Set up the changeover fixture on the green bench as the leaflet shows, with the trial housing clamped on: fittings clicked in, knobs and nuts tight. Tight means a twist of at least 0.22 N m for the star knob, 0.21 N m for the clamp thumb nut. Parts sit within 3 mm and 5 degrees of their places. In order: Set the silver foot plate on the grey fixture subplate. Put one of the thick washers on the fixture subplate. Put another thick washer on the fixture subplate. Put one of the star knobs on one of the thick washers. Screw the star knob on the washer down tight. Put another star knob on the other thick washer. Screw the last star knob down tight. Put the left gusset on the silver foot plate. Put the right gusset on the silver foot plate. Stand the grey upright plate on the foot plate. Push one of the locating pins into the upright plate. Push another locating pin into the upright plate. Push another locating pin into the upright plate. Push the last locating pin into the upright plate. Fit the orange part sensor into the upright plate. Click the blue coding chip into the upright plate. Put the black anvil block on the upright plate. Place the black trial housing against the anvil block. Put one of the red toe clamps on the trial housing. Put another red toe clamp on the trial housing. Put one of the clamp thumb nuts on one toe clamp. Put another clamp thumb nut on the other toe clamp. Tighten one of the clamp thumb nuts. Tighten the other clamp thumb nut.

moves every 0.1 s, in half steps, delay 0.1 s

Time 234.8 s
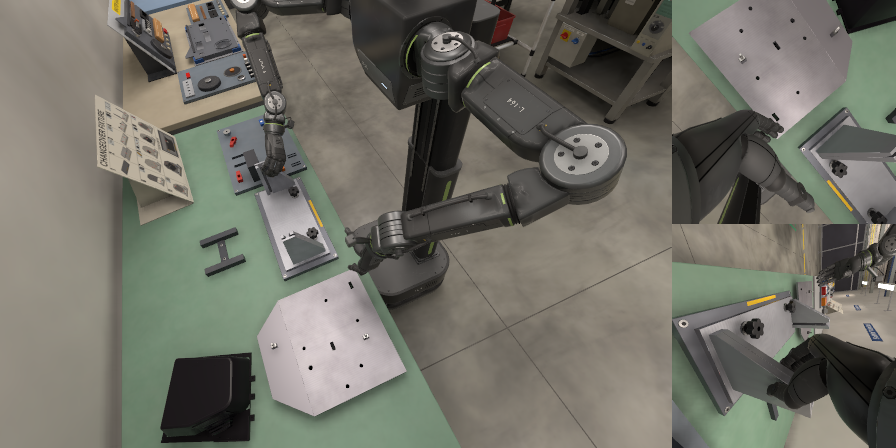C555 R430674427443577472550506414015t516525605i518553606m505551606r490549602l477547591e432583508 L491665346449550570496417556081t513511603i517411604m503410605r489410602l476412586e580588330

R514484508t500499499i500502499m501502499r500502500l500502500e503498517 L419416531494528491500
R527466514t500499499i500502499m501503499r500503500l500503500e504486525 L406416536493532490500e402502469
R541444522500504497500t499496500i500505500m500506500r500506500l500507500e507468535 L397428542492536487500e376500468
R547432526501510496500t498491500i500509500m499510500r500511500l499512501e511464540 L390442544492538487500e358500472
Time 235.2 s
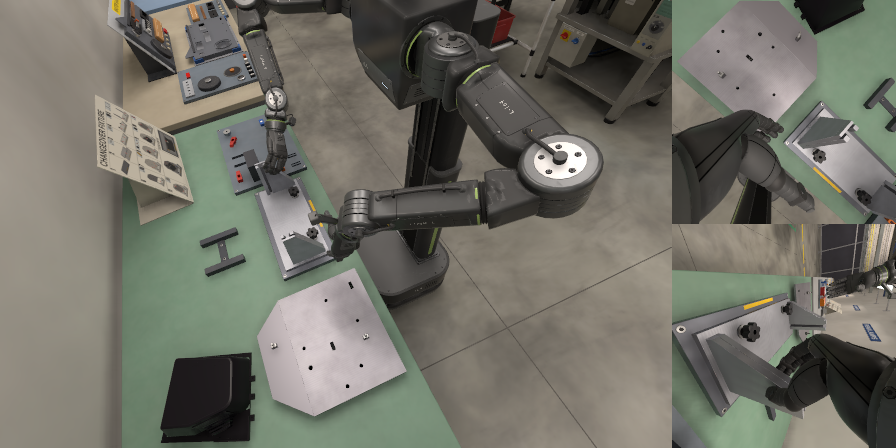C555 R432671427443577472550506414021t516522604i518555605m507554605r490552602l477550591e432583510 L478653351464555575501419559081t513511603i517411604m503410605r489410602l476412586e570588326

R534440522501522488500t497490500i499510500m498511500r500511500l500514501e511474537 L385458548492540487500
R514460512502532484500t498494500r500509500l500511500e506494529 L379472549490540486500
R495476504502538480500m498503500l501507500e503510520 L378484551490540486500
R487484501503542478500t499500500e501520516 L377492552489540487500
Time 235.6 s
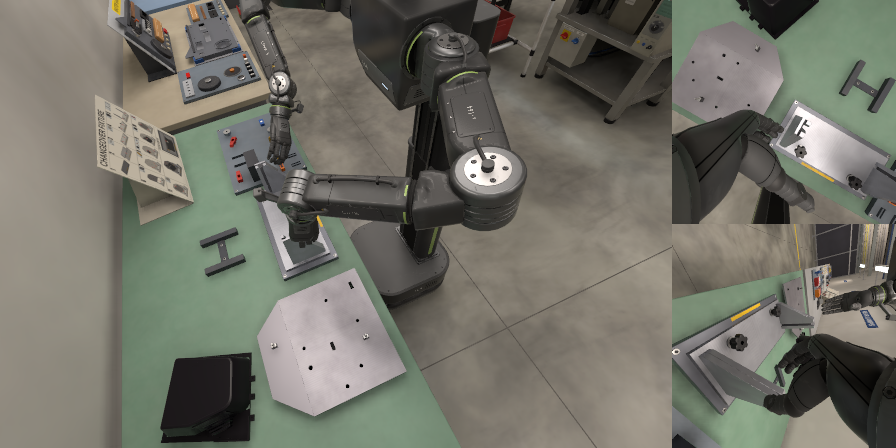C555 R437662430445581480539504408040t514513604i518565605m505566605r490565602l476565592e433578516 L460646358487560579508422562081t513511603i517411604m503410605r489410602l476412586e545588323

R484486501502542477500m499500500e502524514 L378500551489540487500e328484545
R486488502502542477500e501516508 L381508550489540487500e329472565
R486488502502542477500e500508497 L388528548489538487500e335472584
R486486500503542478500 L398552543490534490500e350492594
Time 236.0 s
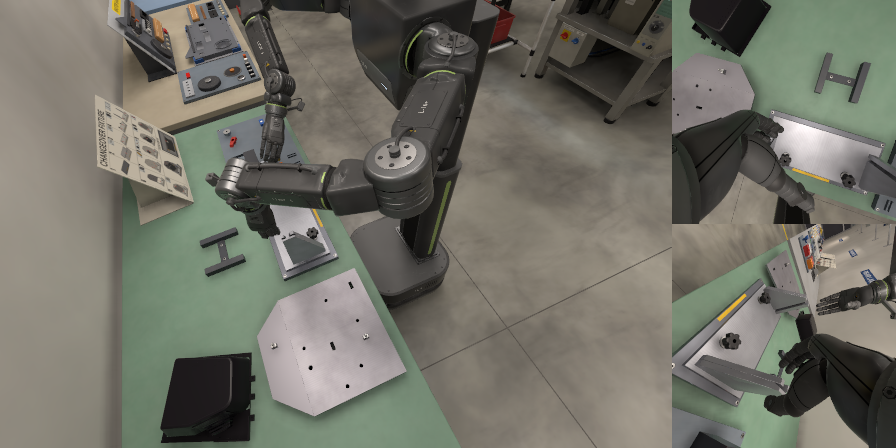C555 R434660431453588494516502401041t513513604i517566605m503566605r490566602l477567592e434582518 L440647366510564576516424562081t513511603i517411604m503410605r489410602l476412586e516586329

R486486500503544478500 L421578532492526494500e380516586
R484486498503544478500 L446596521493518495500e415540575
R486486500502542477500 L471590509e446546552
R487486498501542478500 L490574503
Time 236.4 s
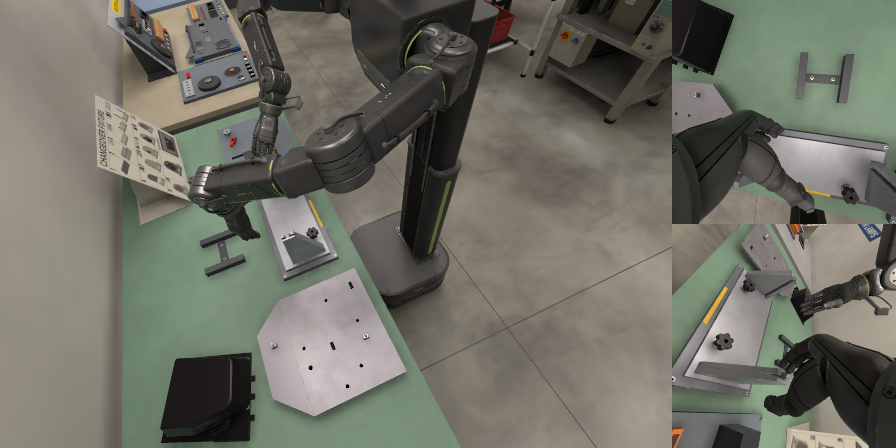C555 R431659431465594506491503400041t513513604i517566605m503566605r490566602l477567592e433581516 L427659371525566571522425562081t513511603i517411604m503410605r489410602l476412586e495586343

R487486498502542480500 L501546498
R484488498503542478500
R483488500503542478500 L504508498499500502500
R483488500503542478500
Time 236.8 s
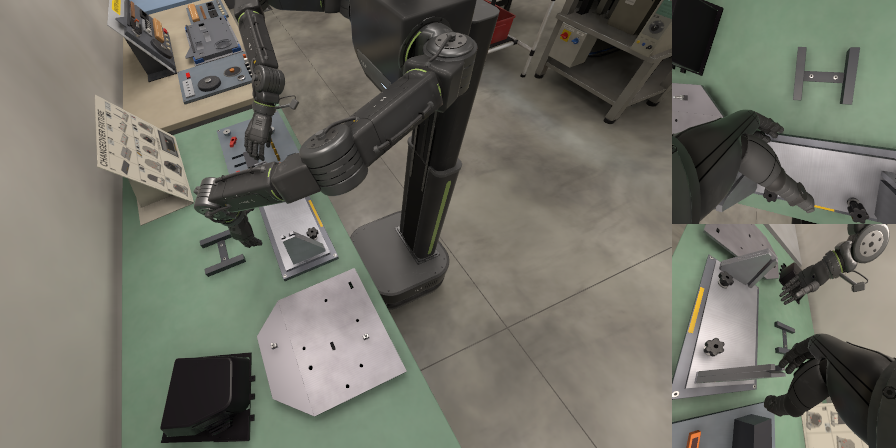C555 R429657431480597514468507406041t513513604i517566605m503566605r490566602l477567592e433579514 L426667371526566570522425563081t513511603i517411604m503410605r489410602l476412586e491591347

R483488500503544478500
R483488500503544478500
R484486501502542477500e499490484
R484488501501542478500
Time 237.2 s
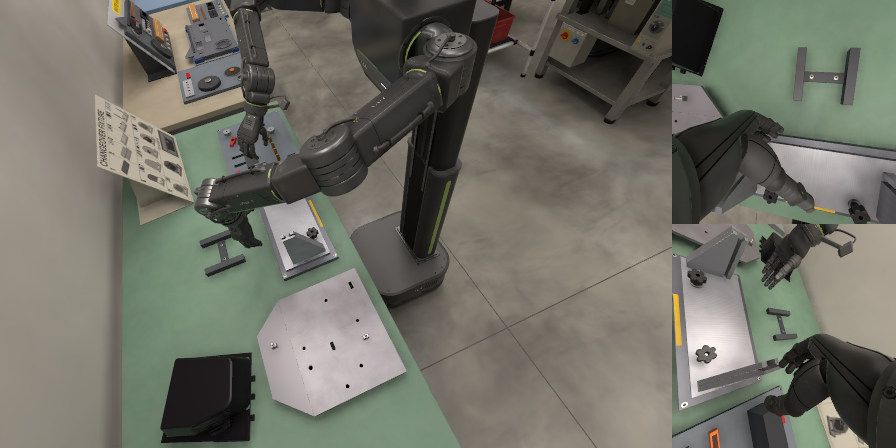C555 R426655431498598519447515417041t513513604i517566605m503566605r490566602l477567592e433578512 L426667371526567570523425563081t513511603i517411604m503410605r489410602l476412586e491592347

R483488503502542480500
R483488503503542478500
R483488503503542478500
R483488503503542478500
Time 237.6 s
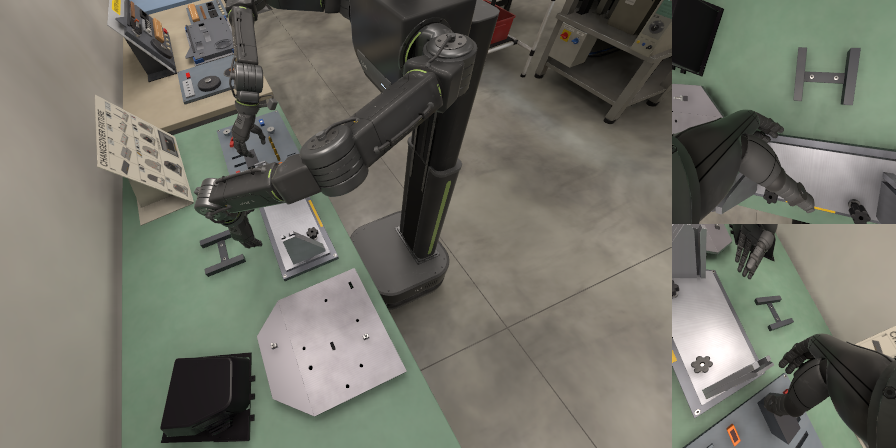C555 R424653431515597519431524432041t513513604i517566605m503566605r490566602l477567592e432577510 L426667371526567570523426563081t513511603i517411604m503410605r489410602l476412586e492592347

R483490503503544478500
R483490503503544478500
R483494503503542478500
R480498503501542478500e498502486
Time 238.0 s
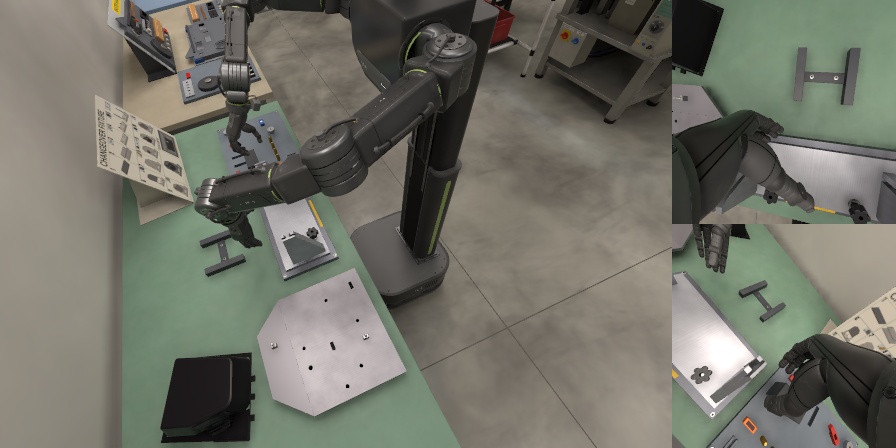C555 R421652432532594515420535452041t513513604i517566605m503566605r490566602l477567592e432577509 L426667371526567570523426563081t513511603i517411604m503410605r489410602l476412586e492592347

R478504504501542478500e498504486
R474510506503542478500e496514485
R469518505503542478500e496522482
R468524504503542478500
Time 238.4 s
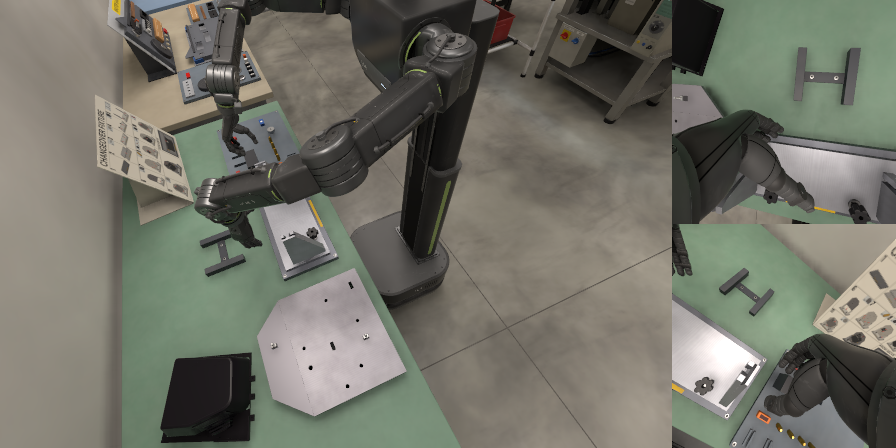C555 R417652432546588506416546472041t513513604i517566605m503566605r490566602l477567592e432578507 L426667371526567570523426563081t513511603i517411604m503410605r489410602l476412586e492592347

R467530506502544480500
R467532506502544480500e496524475
R465534507502544480500e497522476
R465534507503542478500
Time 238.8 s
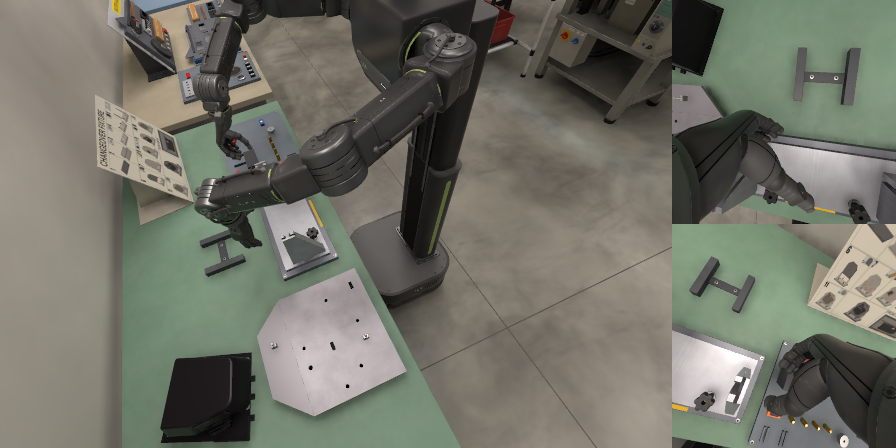C555 R412657432558581494418558494041t513513604i517566605m503566605r490566602l477567592e431582505 L426667371526567570523426563081t513511603i517411604m503410605r489410602l476412586e492592347

R465534507503542478500
R467532506503542478500
R468532507502542480500 L503498502
R468532507502542480500
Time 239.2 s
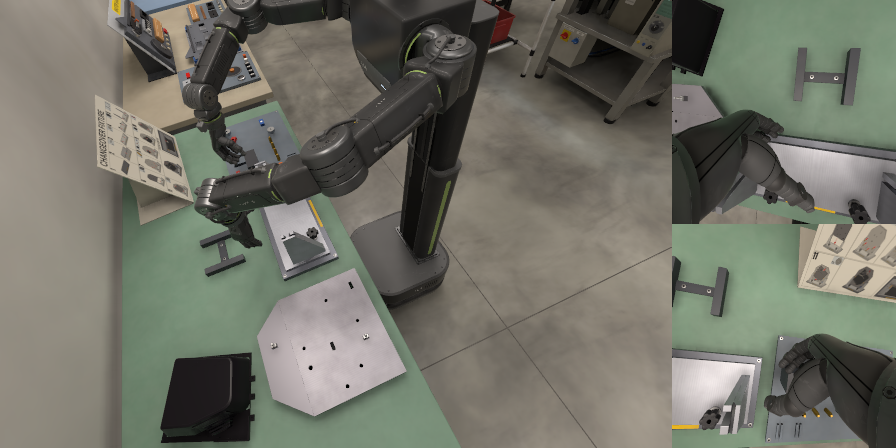C555 R406663432565573481428568514041t513513604i517566605m503566605r490566602l477567592e431587501 L426667371526567570523426563081t513511603i517411604m503410605r489410602l476412586e492592347

R474526506502534484500
R482520504501526488500
R490512503500516493500
hold
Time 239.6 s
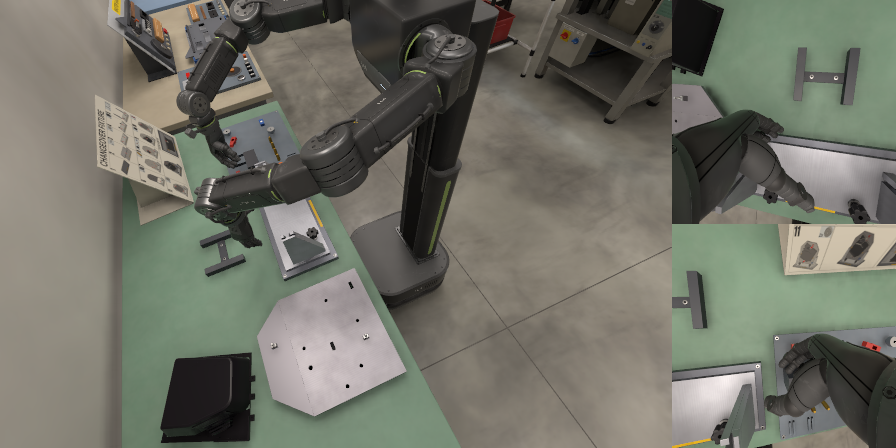C555 R401667433567567469439574528041t513513604i517566605m503566605r490566602l477567592e431593497 L426667371526567570523426563081t513511603i517411604m503410605r489410602l476412586e492592347

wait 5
L503498500
hold
hold
hold
Li501500500r500507501l500501501
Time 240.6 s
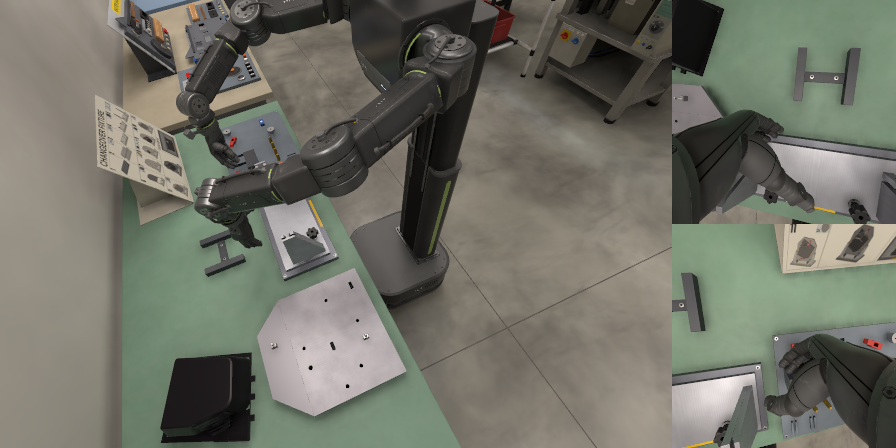C555 R401667433567566467440575529041t513513604i517566605m503566605r490566602l477567592e431594497 L426667371526567570523426563081t513511603i517411604m503410605r489410602l476412586e492592347

Li502500500m501500500r500532497l501517506
Lr501553475l505544499
Lm502500500r502545458l506553476
Lm501500500r501523462l504535460
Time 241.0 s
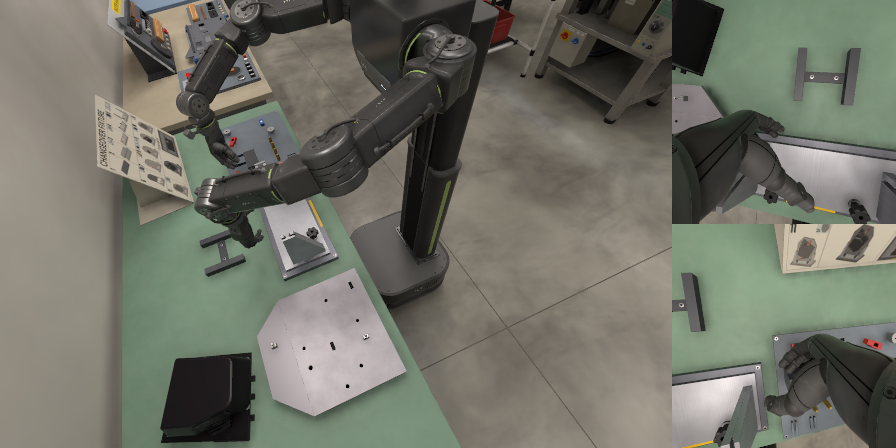C555 R401667433567566467440575529041t513513604i517566605m503566605r490566602l477567592e431594497 L426667371526567570523426563081t513511603i519411604m504410605r491455589l480444590e492592347

Li501500500r501504479l501512468
Lr500500491l500500485
Lr500500496l501500498
Ri500501500 Lr500499497l501500498
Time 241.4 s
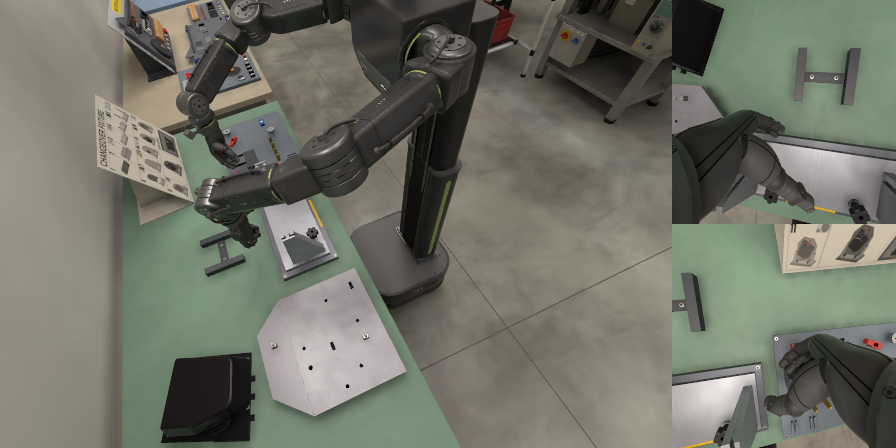C555 R401667433567566467440575529041t513513604i517566605m503566605r490566602l477567592e431594497 L426667371526567570523426563081t513511603i520411604m505410605r491466558l482468552e492592347

Rt500495501i501507501m500504500r500495499l500499500 Lr500500498
Rt500486501i501515501m501512501r500481490l502486498
Rt500480500i502517500m501519501r501471473l505470485
Rt500482498i502516498m502519500r502474462l505467467 Ll500500499
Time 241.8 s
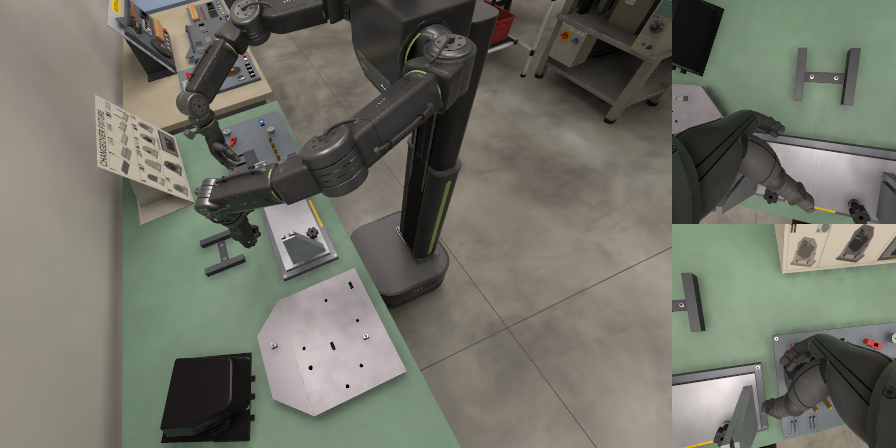C555 R401667433567566467440575529059t513504605i518577607m504573606r490552596l478559591e431594497 L426667371526567570523426563081t513511603i520411604m505410605r491466555l482468551e492592347

Rm501513499r501488468l503480464
Rr501497483l500496476
Rm500502499l500501491
Rr500500498l501500497
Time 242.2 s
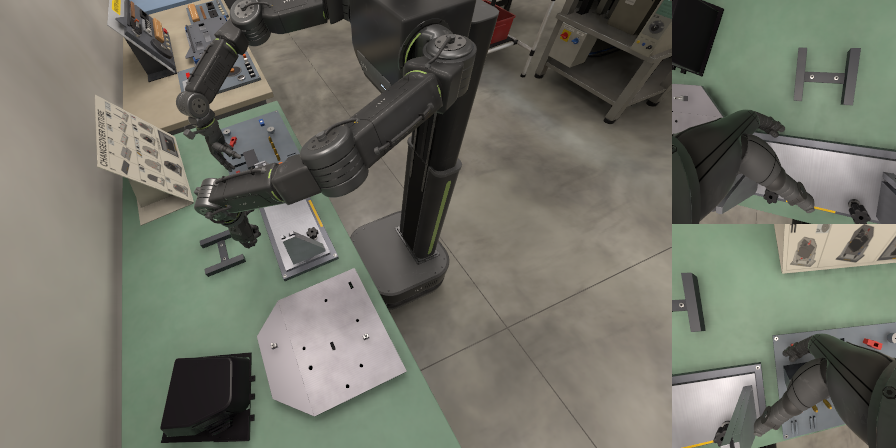C555 R401667433567566467440575529081t513490603i520588605m505589606r491534560l482532554e431594497 L426667371526567570523426563081t513511603i520411604m505410605r491467555l482468550e492592347

Rr500500496l501500497 B500502500
Rr500500498l500500498 B501507500
Rr500500498l500500499 B503515500
Rl500500499 B504523500
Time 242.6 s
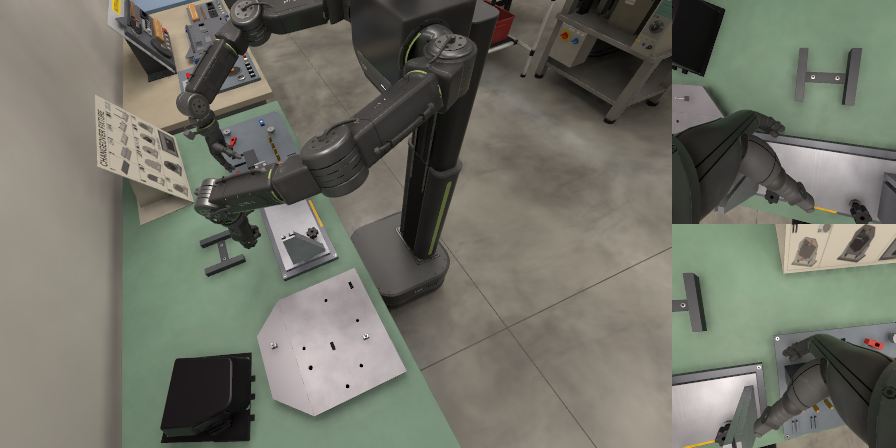C555 R401667432567566467440575529081t513489603i520588605m505590605r492533557l482533551e431594496 L427667370526567570522426563081t513511603i520411604m505410605r491467555l482468550e492592345

B505530500
B506537500
B507544500
B508550500
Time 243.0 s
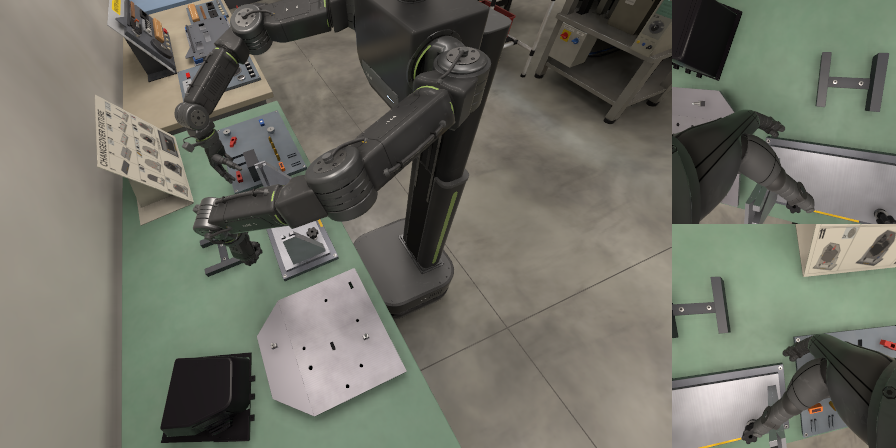C555 R404668417567566467440575529081t513489603i520588605m505590605r492533556l482533550e434594483 L430667355526567570522426563081t513511603i520411604m505410605r491467555l482468550e495592333

B509555500
B510559500
B510562500
B510565500
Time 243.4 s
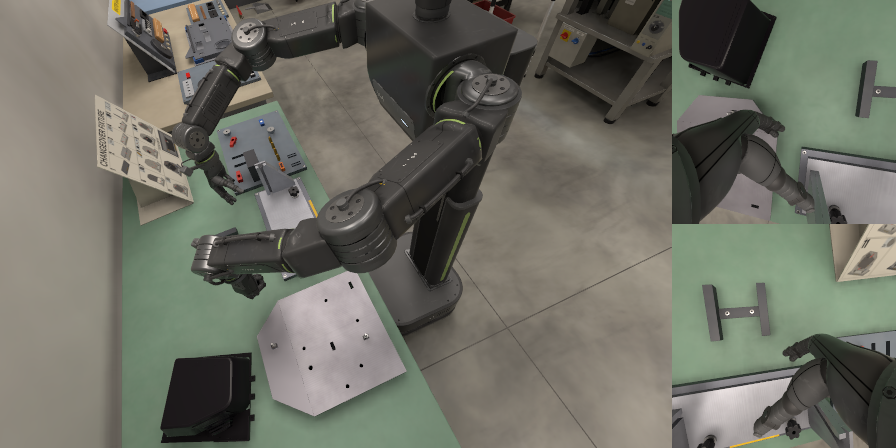C555 R410667394567566467440575529081t513489603i520588605m505590605r492533556l482533550e439594460 L435667332526567570523426563081t513511603i520411604m505410605r491467555l482468550e500592310

B511566500
B511566500
B511566500
B510565499
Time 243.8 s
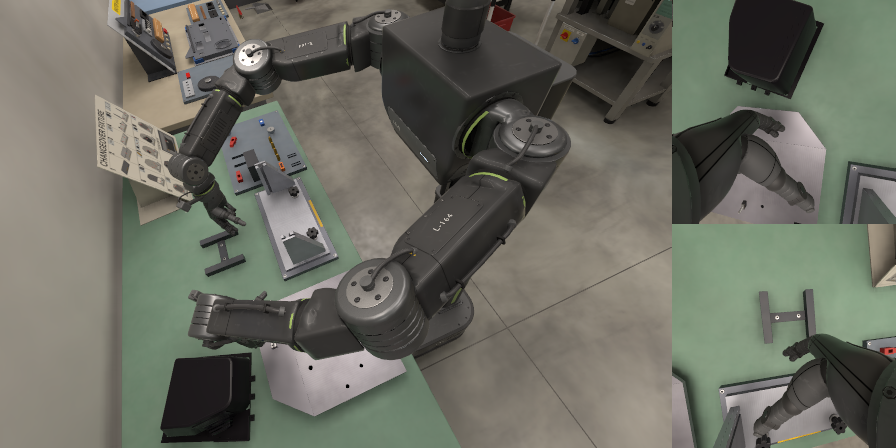C555 R416667365567566467440575529081t513489603i520588605m505590605r492533556l482533550e446594433 L442667303526567570523425563081t513511603i520411604m505410605r491467555l482468550e506592283

B510562499
B509559500
B509555500
B508549500
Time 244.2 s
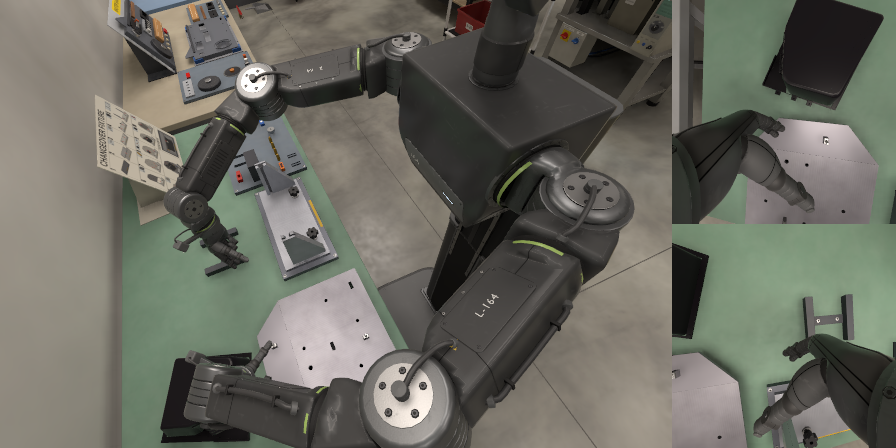C555 R422667339567567467440575529081t513489603i520588605m505590605r492533556l482533550e452594406 L448667277526567570523425563081t513511603i520411604m505410605r491467555l482468550e512592256

B507543500
B506537500
B505530500
B504522500
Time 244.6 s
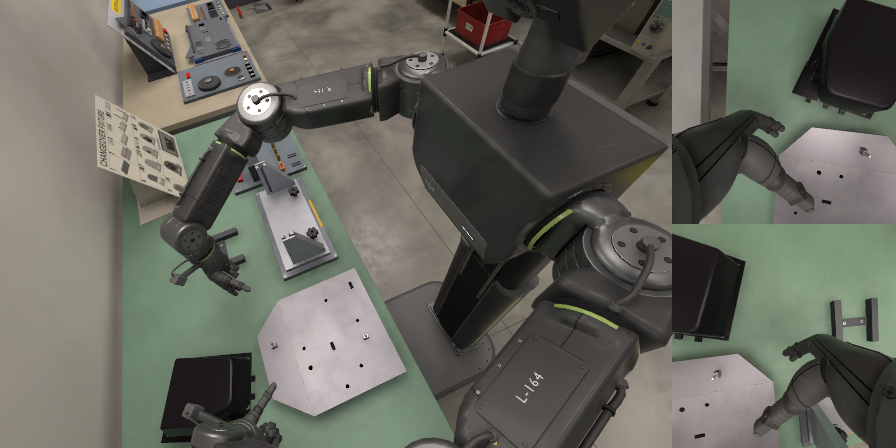C555 R426667322567567467440575529081t513489603i520588605m505590605r492533556l482533550e456594388 L452667260526567570523425563081t513511603i520411604m505410605r491467555l482468550e517592237

B502515500
hold
hold
hold
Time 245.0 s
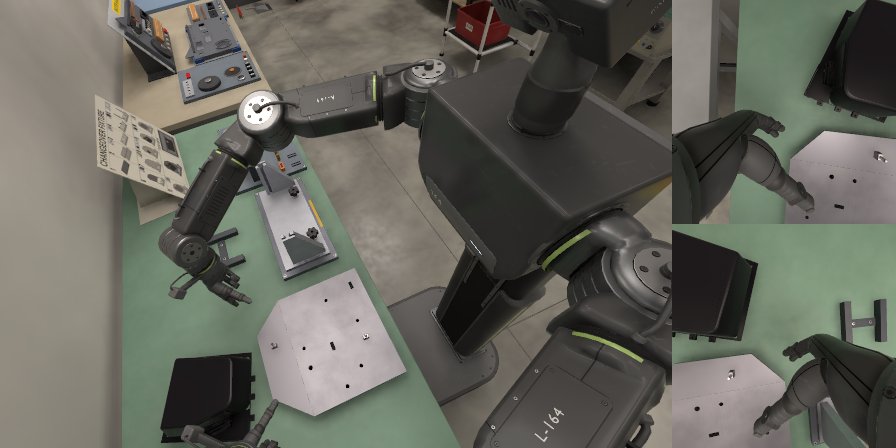C555 R428667316567567468440575529081t513489603i520588605m505590605r492533556l482533550e458594381 L453667254526567570523425563081t513511603i520411604m505410605r491467555l482468550e518592230

L502498504
hold
hold
hold
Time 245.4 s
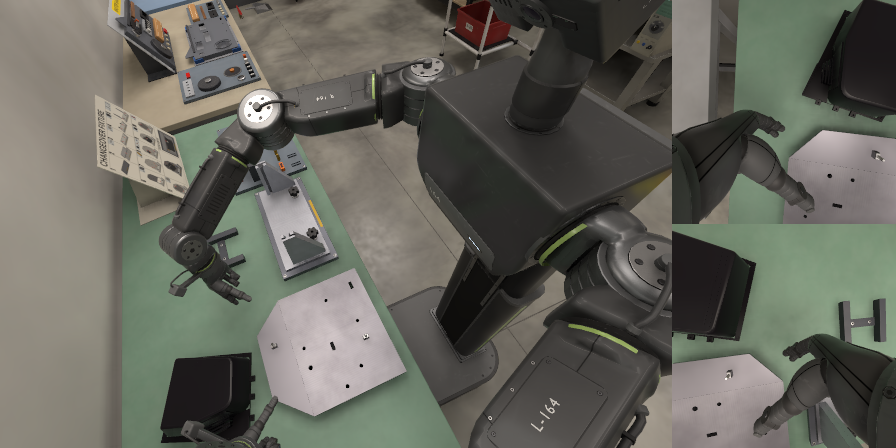C555 R427668317567566467440575529081t513489603i520588605m505590605r492533556l482533550e458594381 L453667255526567570523426563081t513511603i520411604m505410605r491467555l482468550e518592231

hold
hold
R514484508 L514484508
R530468514 L530468514
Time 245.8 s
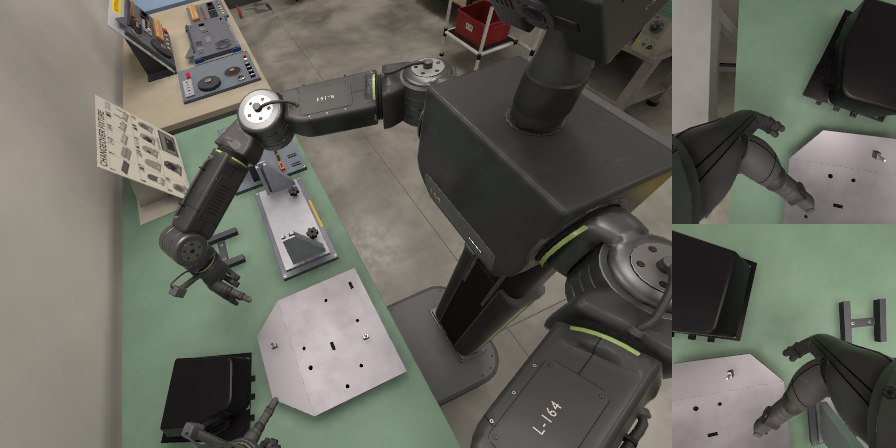C555 R428667317567566467440575529081t513489603i520588605m505590605r492533556l482533550e458594381 L453667255526567570523426563081t513511603i520411604m505410605r491467555l482468550e518592230

R551442521 L551444521
R568422529 L569424527
R579408534 L580410532
R578412536t500503501i500497501m500497500e512436565 L580412532t500497501i500506501m500503500e555438463
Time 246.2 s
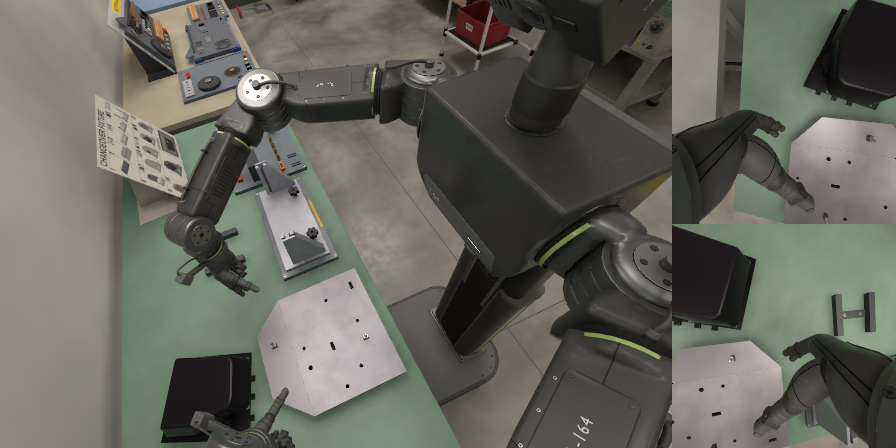C555 R435658320567567467440574529081t513489603i520588605m505590605r492533556l482533550e458588389 L461658258525567570523426563081t513511603i520411604m505410605r491467555l482468550e524586225

R549452528t500508501i500491500m500491500e509458539 L549450525t500492501i500511501m500509500e530464482
R513502516t500512501i500488500m500488500 L512502514t500488501i500514501m500512500
R476554500t500512500i500490499m500488500 L474556499t500488500i500512500m500512500
R452590488t500511500i500490500m500488500 L452590488t500489500i500511500m500512500
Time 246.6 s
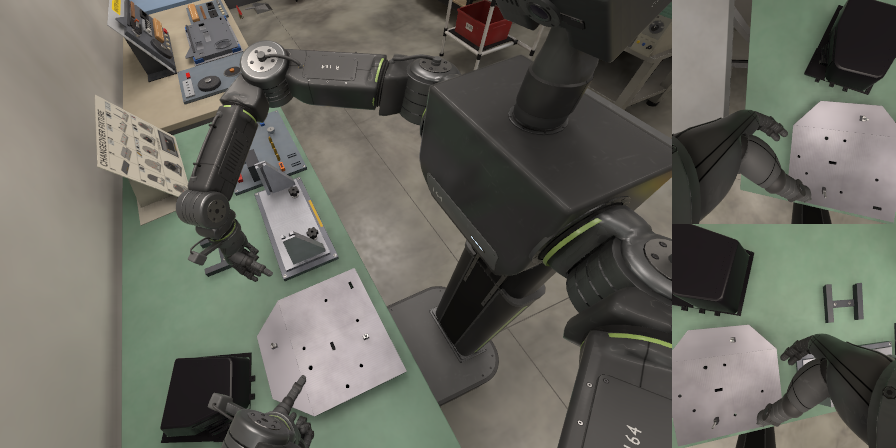C555 R443652324567567467440574529067t513499605i520577605m505580605r492533556l482533550e460580398 L468652262525567570523426563066t513501605i520424606m505420605r491467555l482468550e530579220

R442608481t500512500i500487500m500488500 L443608479500500500500t500488500i500511500m500512500
R443614479t500514500i500487500m500488500 L443612479t500486500i500511500m500512500
R449612479t500505500i500496500m500495500 L448612480t500488500i500505500m500511500
R457610482t501514498i499495499m500494499r500501499l500500499e507580414 L454610485t500497500i500504500m500505500e448584566
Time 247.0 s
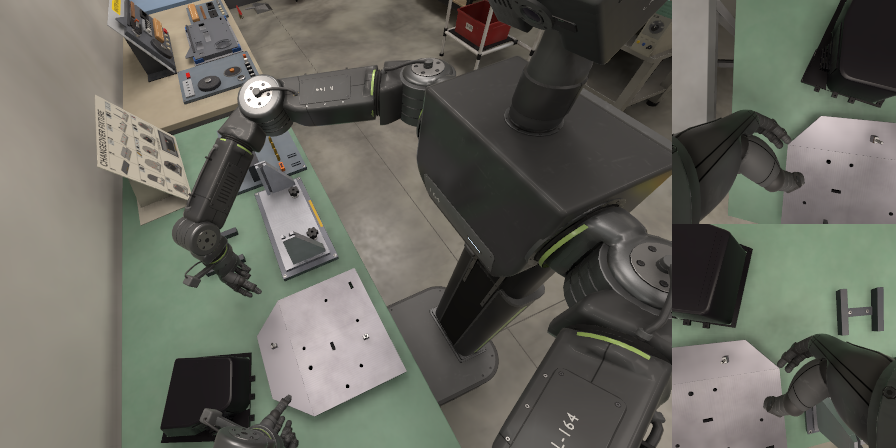C555 R433669321568566468441575529038t513514605i520563605m505565605r492533556l482533550e458591389 L458669259526566570522425562037t513486605i520438606m505435605r491467555l482468550e522590226

R470602484t500499500i500498500m500498500l500501500 L467604491t500497500m500504500e458578566
R484592488t500503500i500497500m500496500l500500501 L481594499t500496499i499505499m500502499l500499500
R499578492t501512497i500494499m500493498l501500500 L494578505t501481495i499510497m500509497r500499498l500499498
R506562495t503533488i498484496m500484495r500500498l500500498 L501560508t500497500i500502500m500502500r501500500l500499500
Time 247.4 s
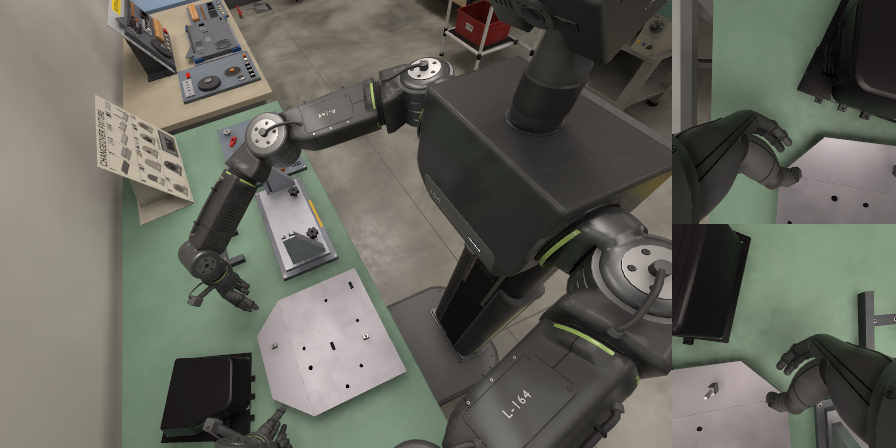C555 R428686318568566467441575529030t513518604i520560605m505561605r492534555l482533550e459603376 L452686257526566570522425562026t513480604i520442605m505441605r491466555l482467550e515603236

R508538499t500501500i500499500m500499500r500500501l501500500 L504536508t500504501i501497501m500498501r500500501
Rt499488503i501506501m500505502l500500501 Ll500500501
R504504501500500503500r500500501
Ri501504501 Li500499500
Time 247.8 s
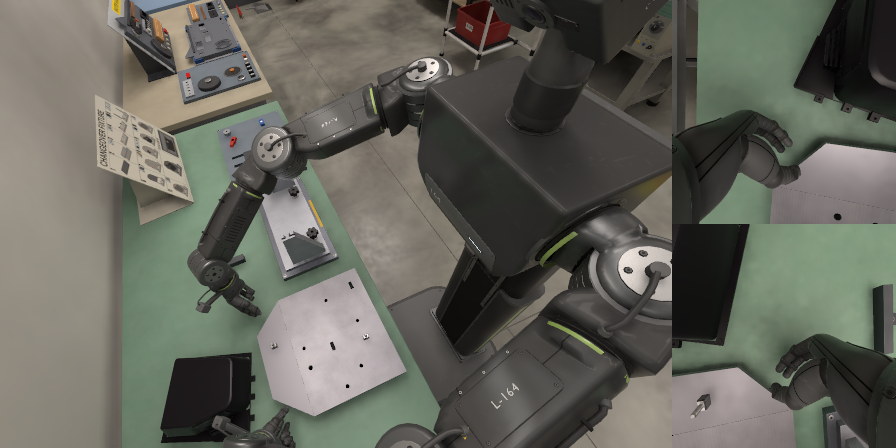C555 R428692318567566467441575529020t513525603i520557605m505558604r492534556l482533550e461609373 L452692259526567570523425563026t513480604i520441605m505441605r491466555l482467550e514608240

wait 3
L504498501
hold
hold
R511508498 L508510506
R521518495 L514520512
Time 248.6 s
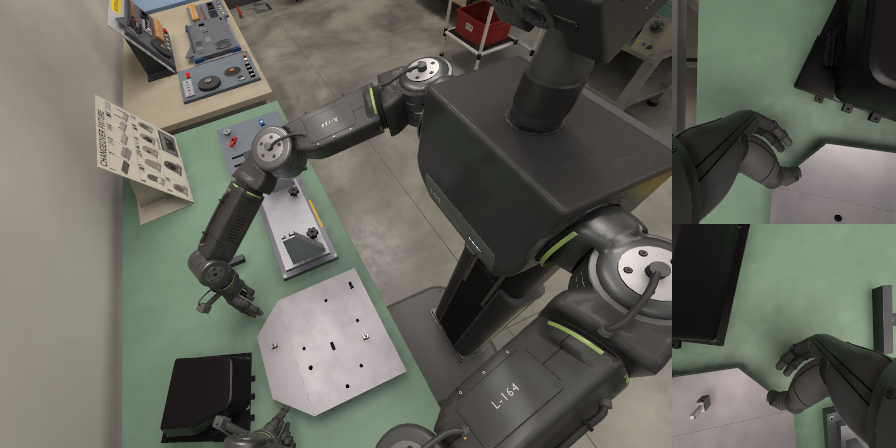C555 R428693318567567468440574529028t513519604i520560605m505559605r492534555l482533550e461609373 L452692258526567570523426563028t513481604i520441605m505440605r491466556l482467550e514608240

R531522490 L519524521500498500500
R538520485 L521520529
R540514485 L522512535
R540506485t500502500i500497500m500498500 L519506536t500497500i500503500m500502500
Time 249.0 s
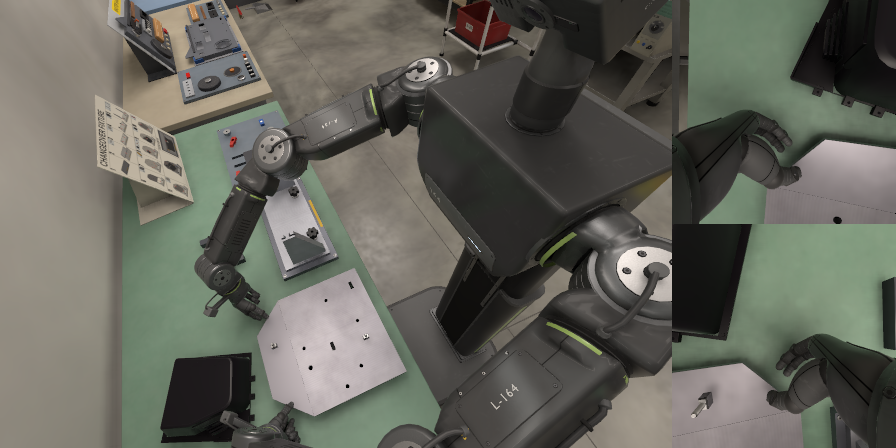C555 R432696316567567467440574529028t513519604i520560605m505559605r492534555l482533550e461610373 L454696261525567570522426563028t513481604i520441605m505440605r491466556l482467550e515610240

R536500487t500505500i500495500m500496500 L516500533t500495500i500505500m500505500
R531498488i500495500 L514498532t500495500i500505500
R520498492t500504500i500495500m500496500 Lt500495500i500505500m500505500
R512498496t500503500i500495500m500496500 L506498512t500496500i500505500m500505500
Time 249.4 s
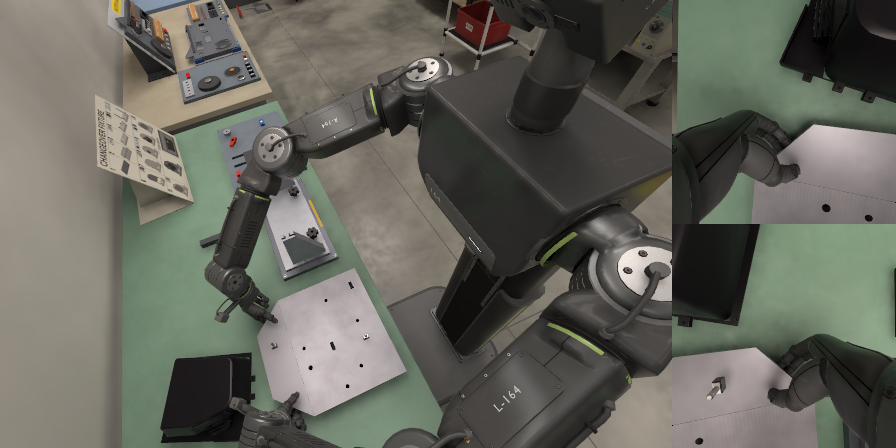C555 R438697314567567468440574529021t513523604i520555605m505556605r492534555l482533550e461609374 L457697267525567570522426563020t513477604i520445605m505444605r491466556l482467550e515609239

Rt500503501i500499500m500496501 Lt500496500i500501500m500505500
Rt500503500m500496500 Lt500496500m500505500
Rt500504500m500495500 Lt500501500m500505500
Rt500505500 Lt502483494i498512496m500508496r500500499l501500499
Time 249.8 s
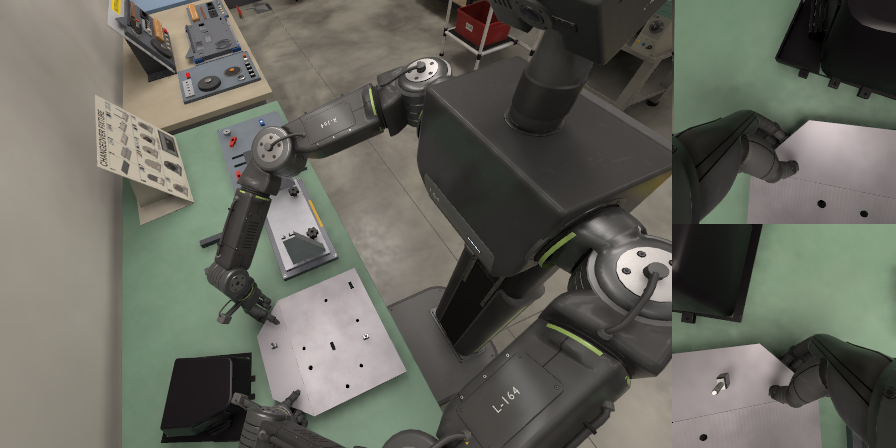C555 R439697313567567468440574529015t513526605i521555606m505552606r492534555l482533550e461609374 L457697268525567570522426563013t513473605i521445606m505449606r491466556l482467550e515609239

Rm500499500 Lt504467482i496522491m499516490r500500497l501500498
Rt500509497i499492498m500494497l500500499 Lt507457469i495528486m498522484
R504494501499500502500t503527487i497483494m499485492r500500498l500500498 L504492501499500504500t507460471i497526488m498522485l501500498
R504486501498500506500t506540473i496475489m498477486 L504484501497500508500i498525488r500500498l501500498e499482492
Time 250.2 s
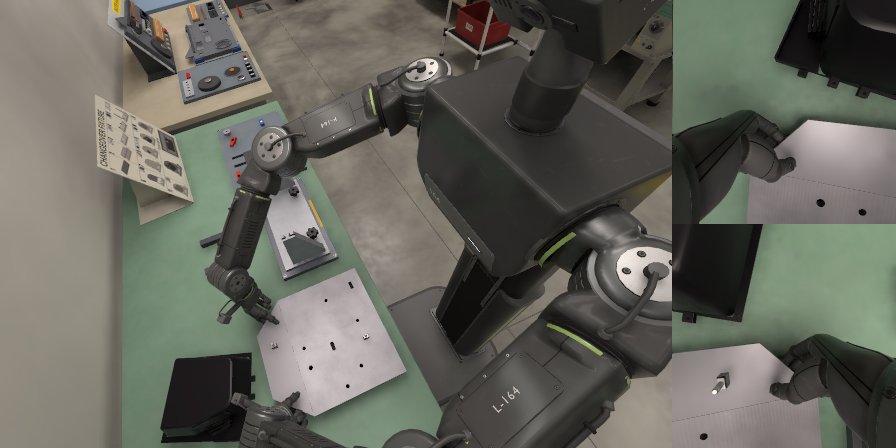C555 R439697313567567467440575529011t513529605i521554606m505551606r492534555l482533550e461609374 L457697268525566571522425562006t513468603i519449604m505451605r491466553l482467548e515609239

R504474501497500510500t507541469i496474488m498476484r500500498l501500498 L504474501495500511500t507462472m498522484r500500498
R503462502494498515500t507540470r500500498l501501498e487460518 L504462501491500516500t507463473m498523484r500500498l500500498
R503446502492498521500t508539471i497476489m498476483r500500498e487446532 L504446501488500521500
R503426502489500529500t508538472r500500498l500500498e486428544 L504426501486500527500r500500498l500500498
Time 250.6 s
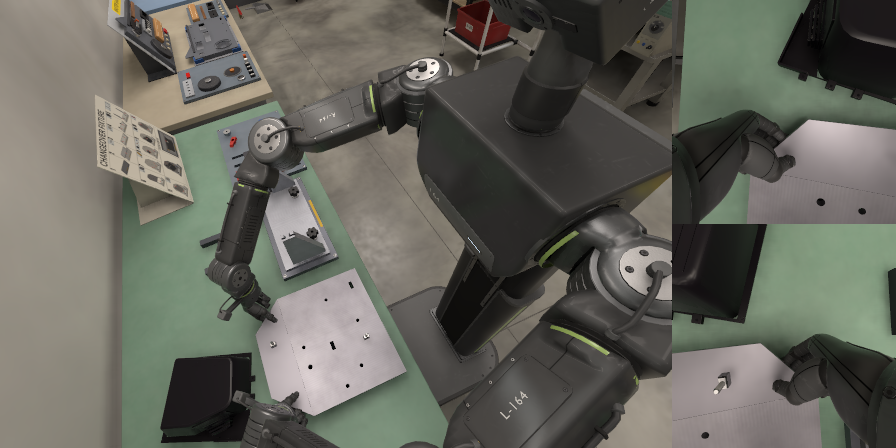C555 R439693313564569466437572527005t512533603i519553604m505550606r492534552l482534547e460606377 L457693268521569569526428564005t513467602i519448604m505450605r492467551l482467546e516605236

R503410502488500534500m498475483r500500498l500500498e489420551 L504408501484500533500
R503398502486500537500e493414554 L504398501485502536500
R503392502486500537500r500500498l500500498e498414548 L503392502485502536500t507464474m498524483r500499498l500499499e535424458
R502386501485500538500 L502386501483500537500e543438460
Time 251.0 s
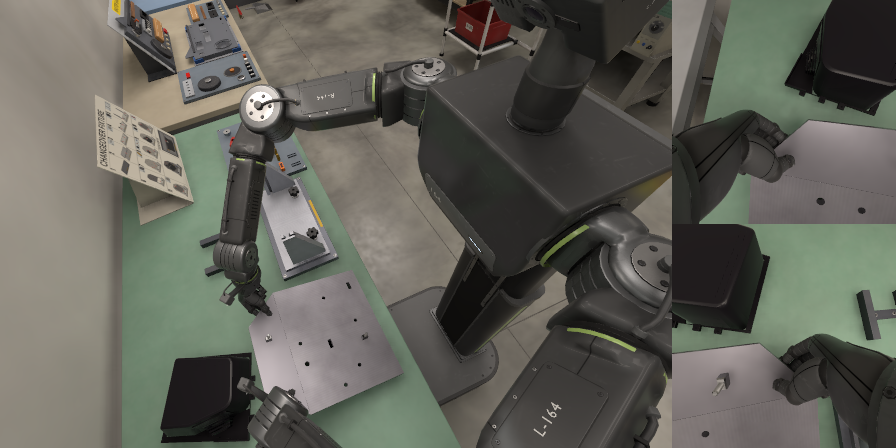C555 R439679313551576461425562523004t513534602i521551604m505550606r492534550l482534545e458594385 L458679268508577564538438569004t512466602i519449604m505450605r492467549l482467544e520592229

R500384500485500541500t507536473m498475482r500501498l500501498 L500382500482500539500e545440464
R500382497485500541500 L498382499482500539500
R498386499485500541500 L498386499482500539500t507465476m498524482r500499499l500499499
R500394500485498541500 L500394500482500539500
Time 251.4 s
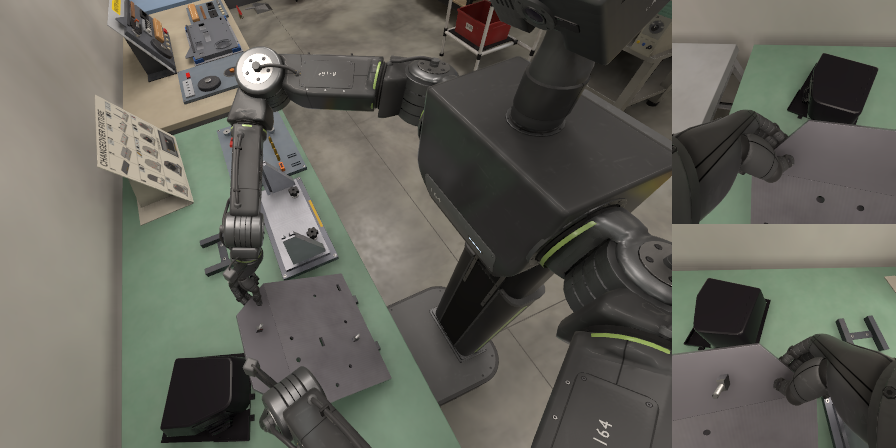C555 R439661313533582453413546518003t512535602i521551604m505550606r492535548l482535543e459580394 L457661268491582557549454574003t512466602i519450604m505450605r492466548l482466544e528582222

R502400501485498538500t508535475i495479490m498474481r500501499 L500402500482500539500
R502410501485500538500 L501412498485500538500i497522489r500499500e529472486
R500424500487500535500 L501424498485500536500
R497436500488500534500m498473480 L501438498487500532500
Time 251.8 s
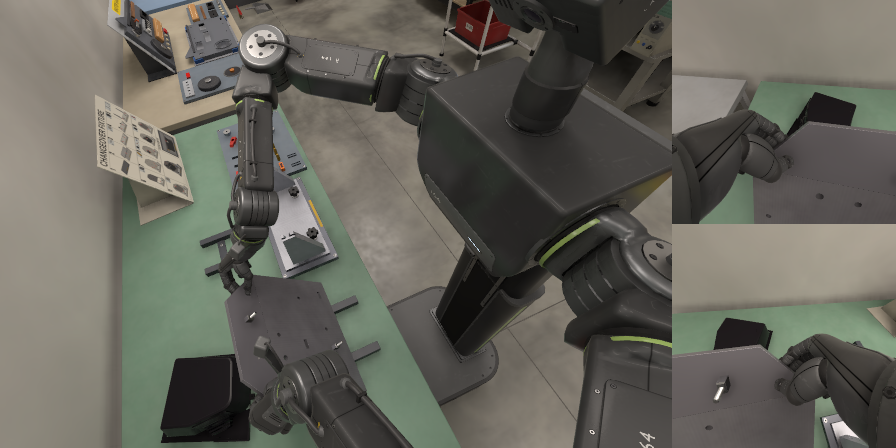C555 R438646313516583446405527515002t511535602i521549604m505550606r492536547l482535543e461574402 L456646268473583549557473577002t511466602i519452604m505450605r492465547l482465543e534575219

R497450500489500529500e506492512 L498450499488500528500t509465475i497520490m498525481
R497460500489500526500 L500460497490500525500
R499468502491500523500 L500468497489500522500
R499472502491500523500t511534475i496482491m498472479 L500472497489500522500t510465475i496518491m498525480
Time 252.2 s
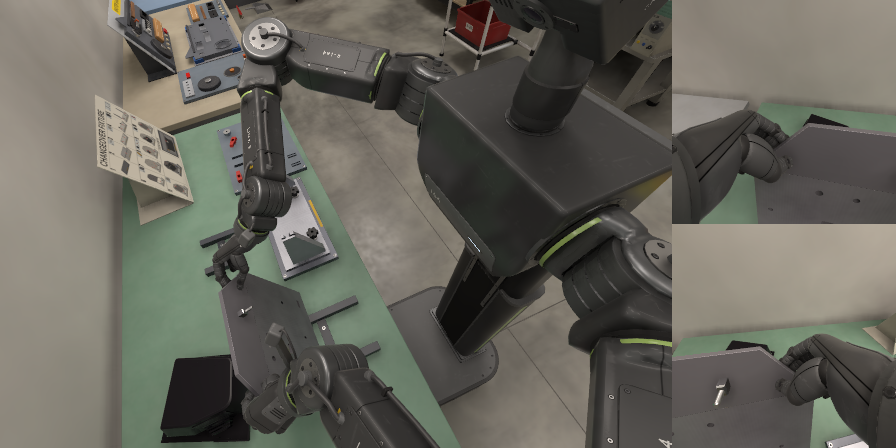C555 R436638312502581441402512513001t510536602i520548604m505550606r492536547l482535543e463573405 L455638267460581544561488579001t510466602i520453604m505450605r492464547l482465543e537574217

R499476502492502521500e500522510 L500476500491500520500
R499478502493502517500e500528507 L501478498492498519500
R500482503494502515500 L501482498494498515500e502520497
R499482502495500514500t513535474m498472478 L501484498494500515500e507524493
